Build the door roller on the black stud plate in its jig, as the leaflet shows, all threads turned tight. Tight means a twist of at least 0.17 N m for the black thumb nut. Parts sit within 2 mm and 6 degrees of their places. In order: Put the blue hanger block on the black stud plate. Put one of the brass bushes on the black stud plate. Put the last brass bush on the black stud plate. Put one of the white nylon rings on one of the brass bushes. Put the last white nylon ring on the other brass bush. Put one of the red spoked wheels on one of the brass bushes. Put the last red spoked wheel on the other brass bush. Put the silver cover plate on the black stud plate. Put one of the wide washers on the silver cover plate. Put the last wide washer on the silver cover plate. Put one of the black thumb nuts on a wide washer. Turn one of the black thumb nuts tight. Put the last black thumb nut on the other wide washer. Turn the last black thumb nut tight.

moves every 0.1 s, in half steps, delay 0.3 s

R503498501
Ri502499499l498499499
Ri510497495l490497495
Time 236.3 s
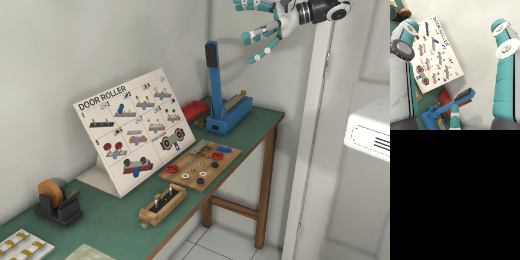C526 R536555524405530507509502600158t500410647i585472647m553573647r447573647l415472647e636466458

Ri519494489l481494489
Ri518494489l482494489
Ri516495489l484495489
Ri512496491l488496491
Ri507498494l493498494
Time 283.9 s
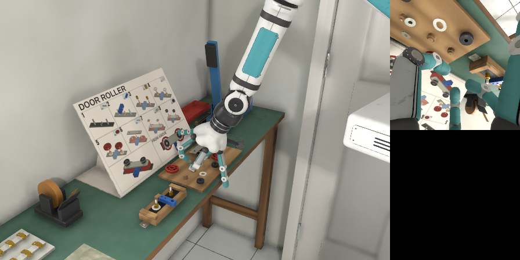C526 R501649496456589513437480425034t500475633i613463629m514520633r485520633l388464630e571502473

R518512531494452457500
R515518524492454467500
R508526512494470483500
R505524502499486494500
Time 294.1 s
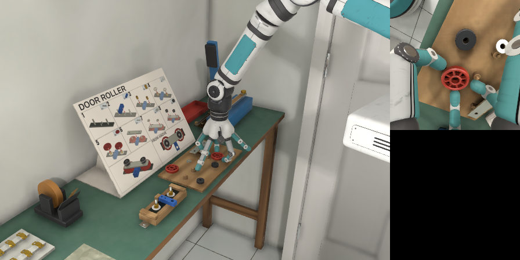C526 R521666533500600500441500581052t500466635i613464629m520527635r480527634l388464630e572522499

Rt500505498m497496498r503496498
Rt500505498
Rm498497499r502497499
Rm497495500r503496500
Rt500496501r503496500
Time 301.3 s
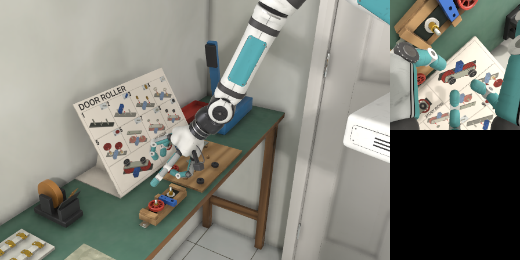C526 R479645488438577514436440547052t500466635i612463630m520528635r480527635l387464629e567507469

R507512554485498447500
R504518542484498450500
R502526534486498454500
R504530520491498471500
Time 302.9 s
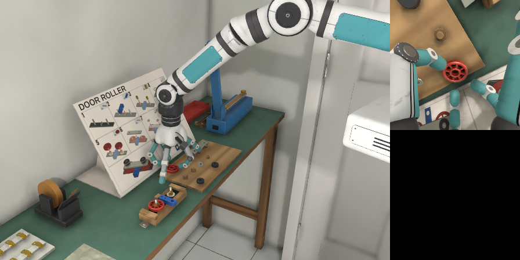C526 R483664513500600500413500549052t500466635i612463630m520528635r480527635l387464629e558538483

hold
hold
hold
R502498499t500502498m499498498r501499498
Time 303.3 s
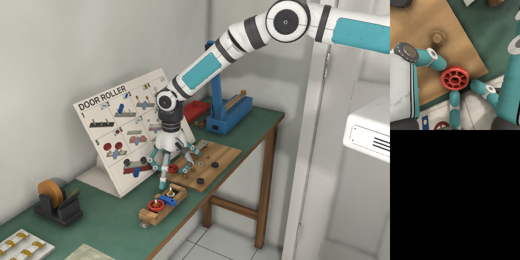C526 R483666513500600500413500549052t500466634i612463630m520528635r480527635l387464629e558540484

Rt500505498m497496498r503496498
Rm497496498
Rm497496499r503497499
Rm497496500r503496500
Rt500501500m497496500r503496500
Rt500497501m500500499r502498500
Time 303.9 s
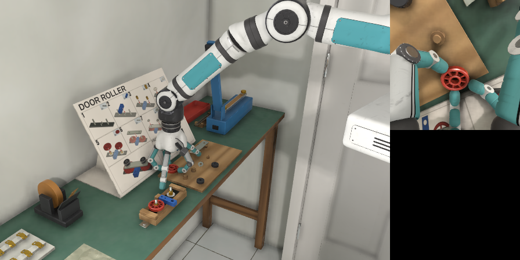C526 R483667513500600500413500549043t500471633i612463630m517524633r482523633l387464629e558540484

Rt500499500m499499499r501500499l501500501
Rt500503498i496502504m498498497r502499497l505501504
Rt500506497i494502505m497496497r502497497l506502505
Rt500505497i494502505l506502505
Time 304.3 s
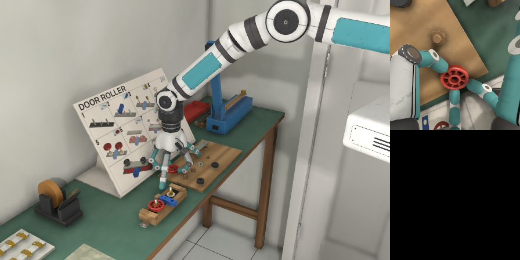C526 R483666513500600500413500549041t500469633i612463630m516522632r484521633l387464629e558540484

Rt500505497i494502505m497495498r502496499l506502505
Ri494502505l506502505
Ri494502505l506502504
Ri494502504l506502504
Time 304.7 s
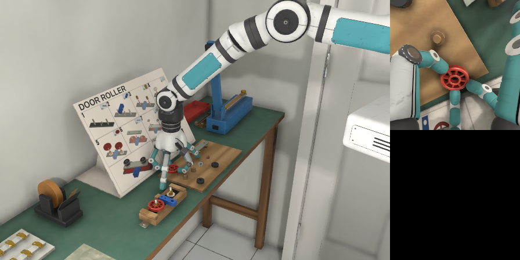C526 R483667513500600500413500549039t500471632i607465634m515521631r485521632l393465634e558540484

R504494498i494502504m498495498l506502504
R504474494l506502504
R502450484i495502503l507502504
R501434458l507502504
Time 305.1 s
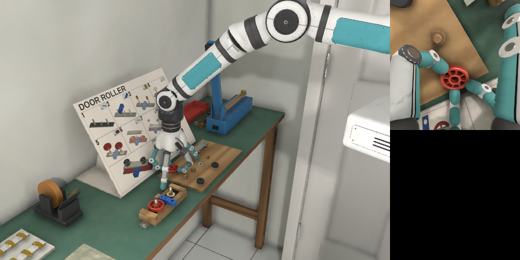C526 R483666513500600500413500549038t500471632i599468640m515521632r485521632l398467638e558540483

R504436430500498500500l507502504
R506450410i497501501
R506466401500498500500l505502503
R505482399i497501501
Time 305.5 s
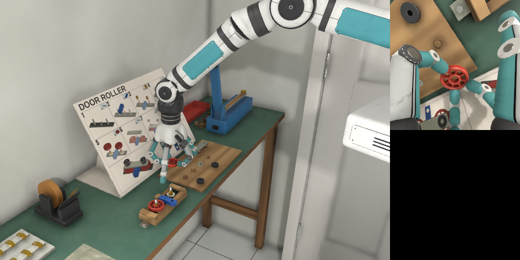C526 R483654504500600500413500549038t500471632i594470643m515521632r485520632l406469643e559528478

R503494404498498501500i497501501l502501501
R505506423
R505514447499498498500
R503522472
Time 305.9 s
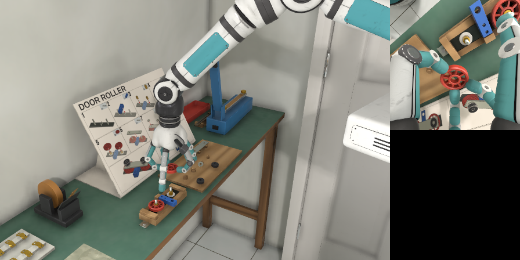C526 R483650485500600501412499548038t500471632i591471644m515521632r485520632l411471645e560521470

R502524490
R502516499
hold
Rm499494497r502496498
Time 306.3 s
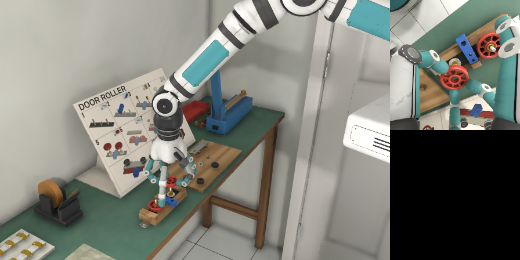C526 R483655475500600500412500547038t500471632i589471645m515521632r485520632l411471645e558523464

hold
hold
R503500501
R503506501
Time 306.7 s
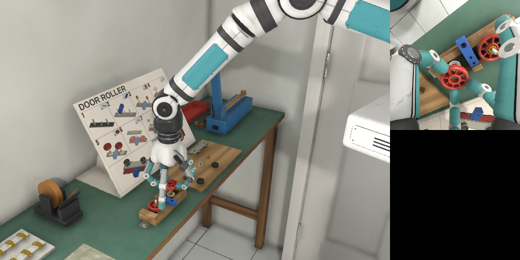C526 R483656475500600500412500547038t500470632i589471645m516520632r485520632l411471645e557523464

R504514500
R504520500
R502516499
R502508499m497496498
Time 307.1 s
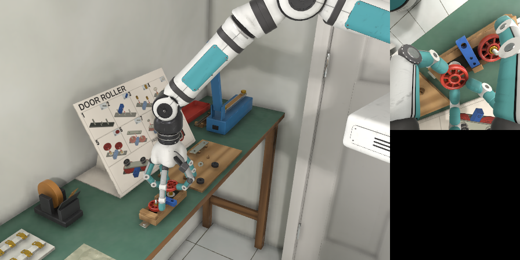C526 R484658475500600500412500547038t500470632i589471645m517519632r485520632l411471645e557525464

R502506499
R503506501
R503502501
hold
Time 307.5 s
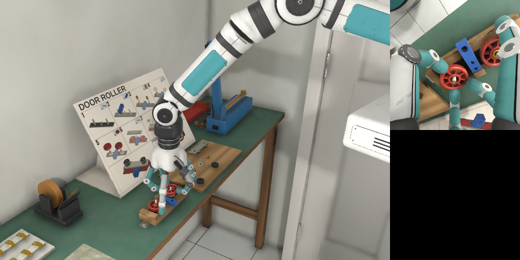C526 R483661475500600500412500547038t500470632i589471645m516519632r485520632l411471645e556527464

hold
Rt500503499m498498499r501498500
Rt500499500m500499500r500499500
Rt500499501m500501500r500501500
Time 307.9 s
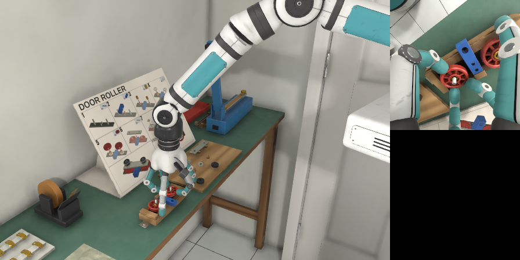C526 R483661475500600500412500547037t500470632i589471645m516519632r485520632l411471645e556527464

R503496501m501501500r499501500
hold
R504492498t500499502m501502500r499502500
R504476498t500498503m502502500r498503500
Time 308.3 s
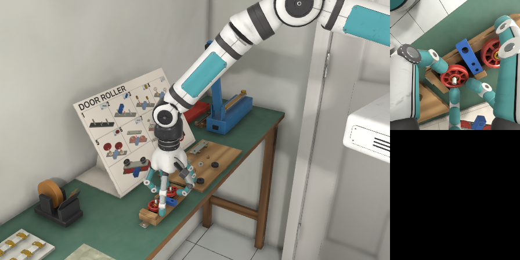C526 R483661475500600500412500547039t500469633i589471645m517520633r485520632l411471645e556527464

R503462503500500504500t500497504i507498497m502504500r498504500l493498497
R509462520503500523500t500498501i515495492m502505501r497505501l487496492
R518470540506502539500i516495491l487496492
R524478555510502548500t500500498i515495489l487496491
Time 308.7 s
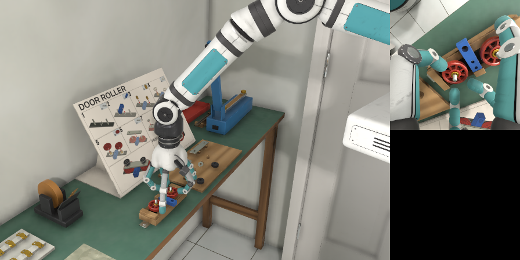C526 R484657475499600500412499547044t500467636i591471644m518522633r483523632l410471645e557523464

R525486561514502551500t500501498i509497492l487496490
R523492556513502544500i506498494l490496492
R520494550511500535500i504499497
R519494548511500530500i502499498l497499497
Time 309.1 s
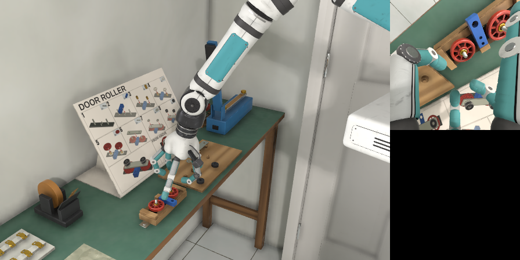C526 R487652486467594508418467547050t500467635i608465634m520526634r481526633l394466635e565510469

R524492568516504530500i504499496
R533494593520506530500i503499497l499500499
R536496611519506518500i503499497
R535494618511506495500
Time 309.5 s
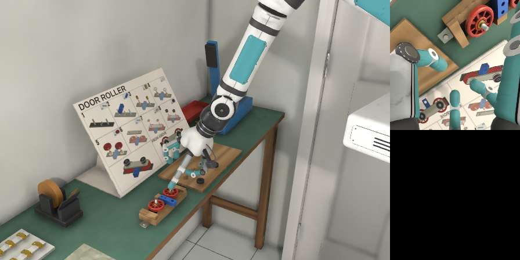C526 R490651498445582517429444543049t500467634i610465632m520526634r481526633l388464630e568508475

R531494613501506473500
R528494606493506459500
R524494594485504452500
R522496578478502451500
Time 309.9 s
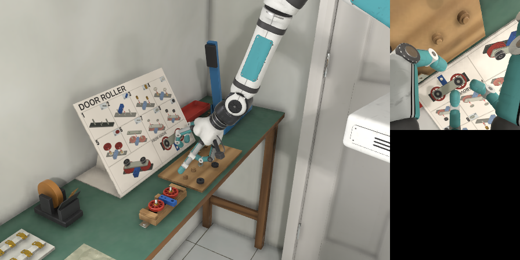C526 R498650523447581526430442541049t500467634i613464629m520526634r481526633l387464629e572509486

R520496570474502452500
R514498562473502455500
R512502547476502460500
R510514526484502474500
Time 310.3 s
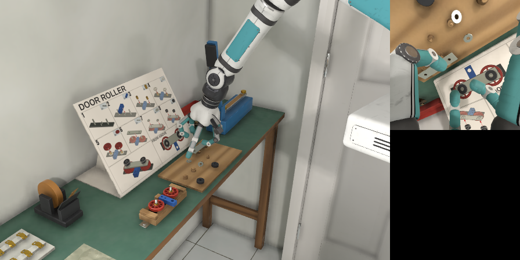C526 R503651541479597513416476548049t500467634i613464629m520526634r481526633l387464629e574514495

R505520511492502488500
hold
hold
hold
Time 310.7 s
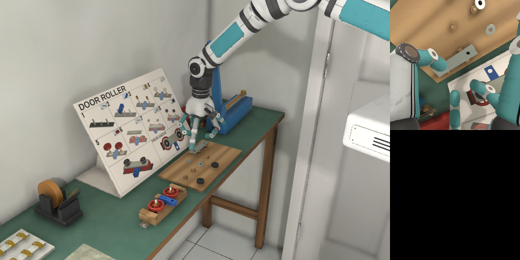C526 R505654547500600500414500551049t500467634i613464629m520526634r481526633l387464629e571527501

hold
R502512499t500502499m498498499r502498499
R502526499t500505499m497496499r503496499
R503532501
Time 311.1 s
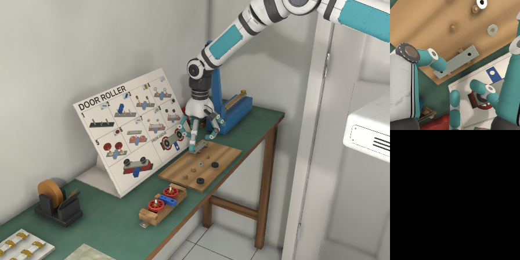C526 R505654548500600500414500552049t500467634i613464629m520526634r481526633l387464629e571528501

R503530501m497497500r503496500
R502526499m497497500r502497500
R502520499
R502516499t500502499m500499499r500500499
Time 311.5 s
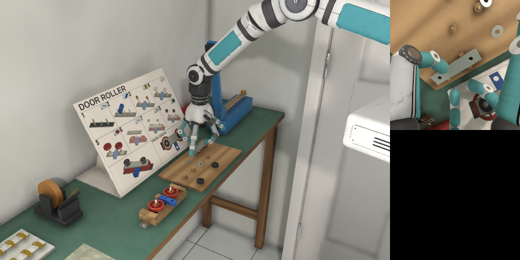C526 R505660548500600500414500552041t500472633i613464629m517523633r483523632l387464629e570531502

R503512501t500505498i498500502m499498498r501499498l502500502
Rt500502500i500499500m500499500r500499500l500500501
Rt500501500i500500501m499499500r501499500
Rt500502499i497501503m497497499r502497499l504501503
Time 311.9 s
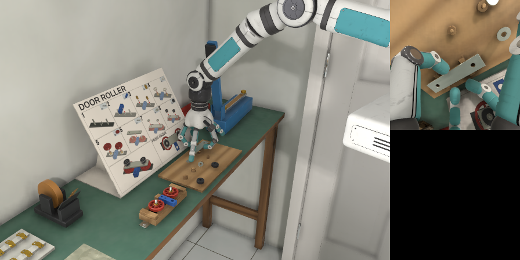C526 R505665548500600500414500552035t500474632i613464629m515520632r485521632l387464629e569536502

Rt500500501i500501500m500500501r500500501l500500499
R502498499t500501501i501500499m500500501r500500501l498499498
Rt500503501m498498501r502498501
Rt500505500m497496500r503497500
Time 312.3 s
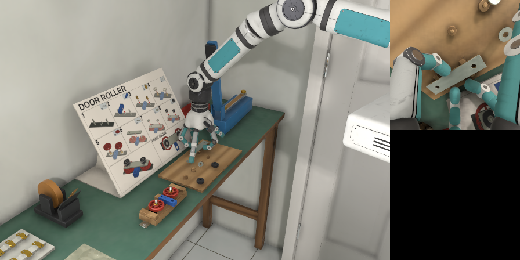C526 R505665548500600500414500552031t500476631i611464631m513519632r486519631l391464633e569536502

Rt500505500r503496500
Rt500505500m497496500r503496500
Rt500499500m500499500r503496500
Rt500501498m499498498r500499498
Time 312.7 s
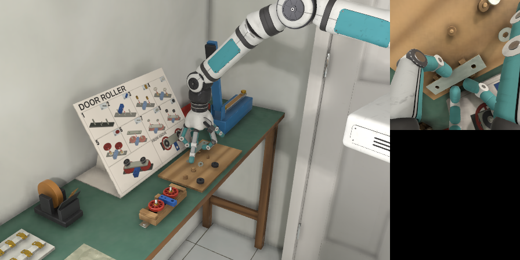C526 R505665548500600500414500552025t500480633i611464631m512517633r488517632l388463630e569536502

Rt500503497i499500500m498496497r501497497l501501501
Rt500506496i496501504m497495496r501496496l505502505
Ri493502505l508503507
Ri494502505m498495497l508502506
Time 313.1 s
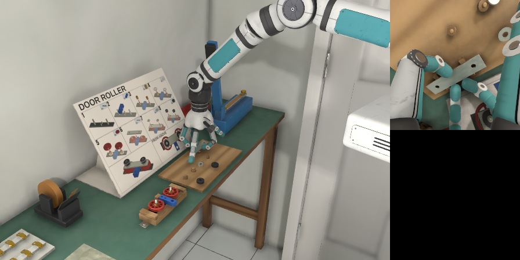C526 R505665548500600500414500552024t500480632i611464631m511516633r489516633l388463630e569536502

Ri494502504l507502505
Ri494502504l505502504
Rl506502504
Ri494502504
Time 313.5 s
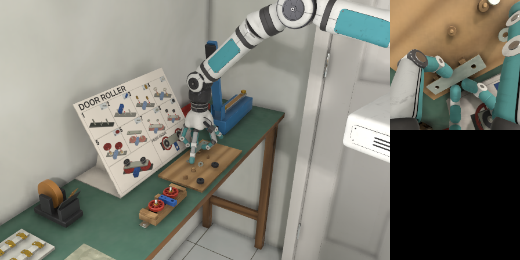C526 R505665548500600500414500552023t500480632i603466637m511516633r489516632l398467638e569536502

R504494498i494502504l502501501
R500476489i494502503l502501501
R493454475i497501501m499495497l503501502
R485446441
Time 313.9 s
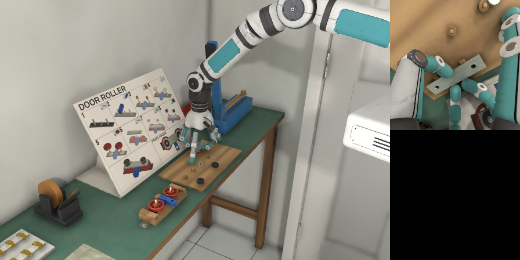C526 R505665548500600500414500552023t500480632i597468641m510516633r489516632l403468642e569536502

R476452412i497501501l503501502
R470464397i496501502l501500500
R467472392
R468480389
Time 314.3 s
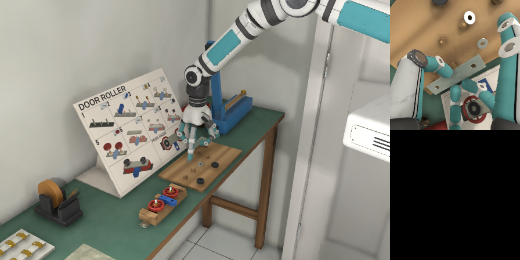C526 R502656539499600500414499552023t500480632i593470643m510516633r489516632l405469643e569528498

R468484389r500496498l502501501
R468488389
R468490389m500494497l503501502
R468494389
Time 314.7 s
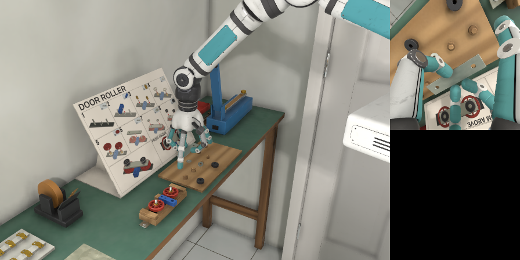C526 R494651512500600500414500552023t500480633i589471645m510516633r489516632l406470643e564520483

R468496389
R468500389
R469502396r500495498l499500499
R475506415
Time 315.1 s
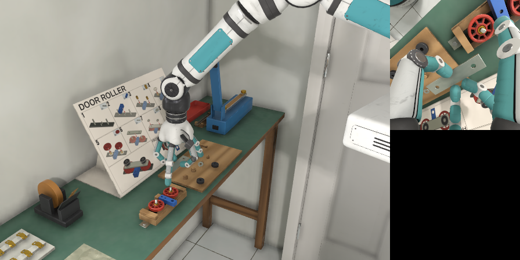C526 R487650491500600500414500552023t500480633i589471645m511516633r489516632l409470645e561519474

R483512437
R491520465l502500500
R498524486
R501514497
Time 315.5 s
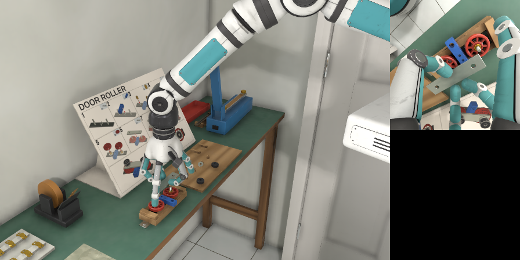C526 R480651470500600500414500552023t500480633i589471645m511516633r489516632l409471644e558522462

R504504500
hold
hold
R503500501
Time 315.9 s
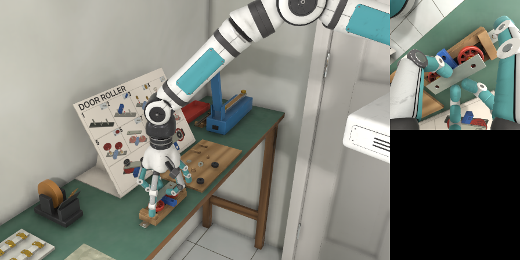C526 R479656467500600500414500552023t500480633i589471645m511516633r489516632l411471645e556526460

R501502502
R503504501500502500500
R502504499
R502504499
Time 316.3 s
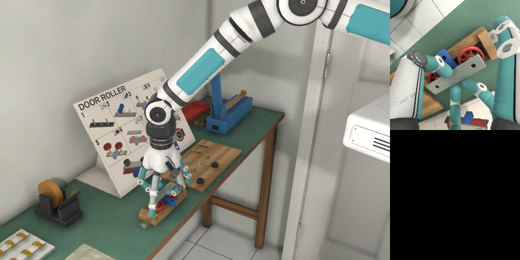C526 R479656467500600500414500552023t500480633i589471645m511516633r489516632l411471645e556526460

R503504501
R503502501m501494497r499495498
hold
hold
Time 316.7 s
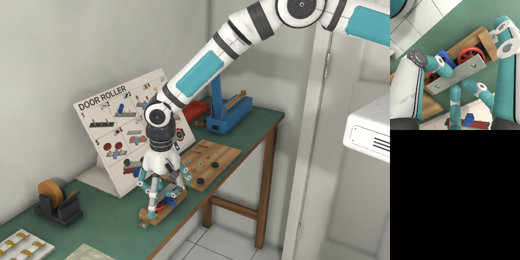C526 R479658467500600500415500552023t500480633i589471645m511516633r489516632l411471645e556527460

R504498498
hold
hold
hold
R503504501
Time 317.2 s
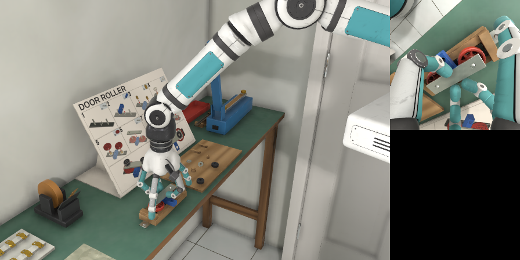C526 R479658467500600500415500552023t500480633i589471645m511515632r489516632l411471645e555528460

R503510501
hold
hold
Rt500507495m502494498r498495498
hold
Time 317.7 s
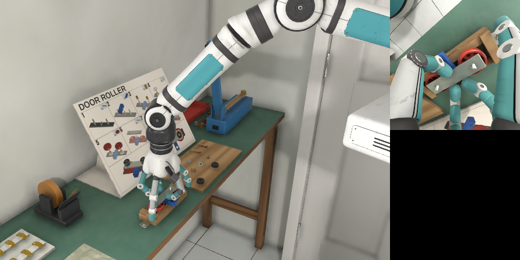C526 R479660467500600500415500552023t500479633i589471645m511515632r489515632l411471645e555529460

Rt500505497m501496499r499497499
Rt500502499m500499500r500499500
Rt500499500m499500500r501500500
Rm500501500r500501500
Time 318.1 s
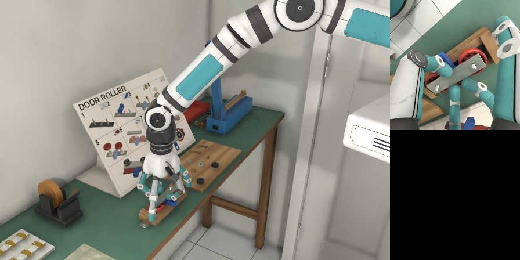C526 R479660467500600500415500552024t500479633i589471645m512515633r488515632l411471645e555529460

Rt500498500
R502496499t500497500i507498497m502503500r498503500l493498497
R502492499t500497500i513496492m503504500r497504500l488496493
R504476500i513496492l483495490
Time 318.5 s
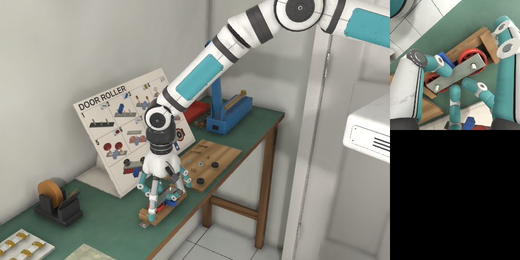C526 R479660467500600500415500552025t500478633i589471645m511516633r489516632l411471645e555529460

R506460504501504506500i513496491l485495490
R511452519502512523500i513496490l488496491
R515454535503518540500i509497493l493498494
R520462544505518550500i506498495
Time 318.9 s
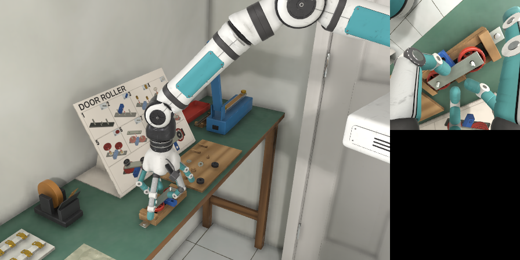C526 R479655468498600500415498553032t500476633i602467638m514519633r486520632l395466636e557524460

R523472551506516552500i503499497
R524482553507512550500
R523486557510508548500l499500499
R527486576511512543500
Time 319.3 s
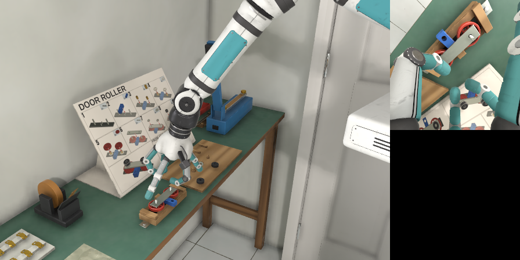C526 R482647477465593506428469563033t500475633i611464630m514520633r486520632l388464630e565508464

R534488601506524537500
R535492609496530515500i501500500
R531498609487530486500
R523502597486522464500
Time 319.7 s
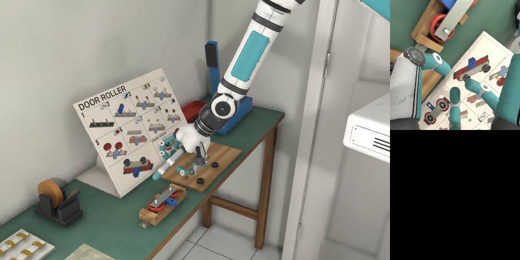C526 R487644493439577517450446567033t500475633i612464629m514520633r486520632l387464629e569505471

R521506581486512454500
R516510565482510449500
R516512561477514449500
R512518552477518453500
